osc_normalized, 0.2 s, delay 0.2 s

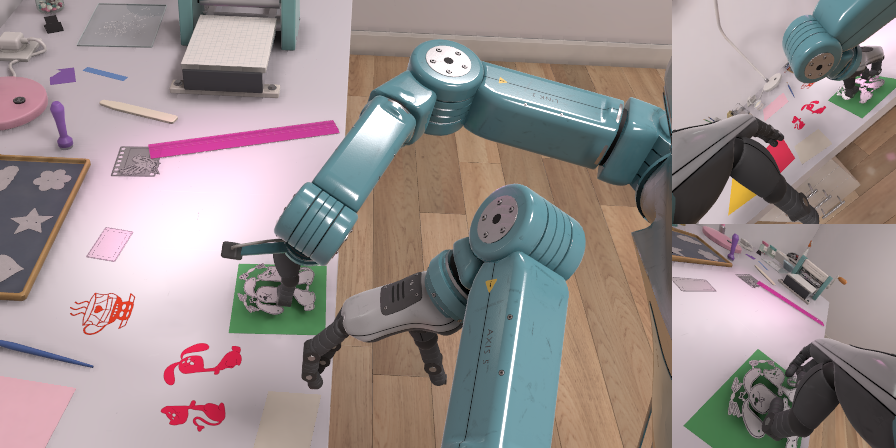R 649 -167 13, 13 0 -99, 5 -100 0, 23, tips 17 21 107, 17 72 107, 6 45 64. L 535 70 133, 0 -1 -100, -100 0 0, 96, tips 15 12 123, 21 -106 124, 4 -106 125. Camera 574 545 722, 1 -76 -65, -100 -4 3

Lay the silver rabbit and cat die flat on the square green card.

[-0.001, 0.002, -0.022, 0.000, 0.000, 0.000, 0.85, 0.000, 0.000, 0.000, 0.000, 0.000, 0.000, 0.000, 0.000, 0.000, 0.000, 0.000, 0.000, 0.000, 0.000, 0.000, -1.00, 0.000, 0.000, 0.000, 0.000, 0.000, 0.000, 0.000, 0.000, 0.000]
